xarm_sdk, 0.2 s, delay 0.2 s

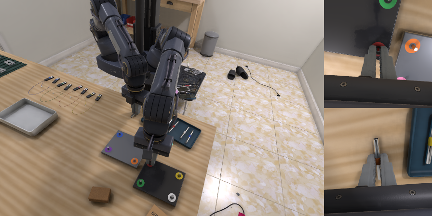R 479 199 13, 0 0 -100, 23 97 0, 8. L 688 346 27, 11 0 -99, 1 -100 0, 6. Camera 967 419 548, -71 -15 -69, -30 95 10
right.set_servo_cartesian([479.4, 199.2, 12.7, 179.8, 0.1, 166.8])
right.set_gripper_position(59)
left.set_servo_cartesian([688.2, 345.7, 27.2, 179.9, -6.1, 0.8])
left.set_gripper_position(44)

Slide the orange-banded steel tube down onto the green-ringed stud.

right.set_servo_cartesian([479.6, 199.1, 26.4, 179.7, 0.1, 166.8])
right.set_gripper_position(1)
left.set_servo_cartesian([688.8, 345.7, 38.7, 179.9, -6.1, 0.7])
left.set_gripper_position(2)
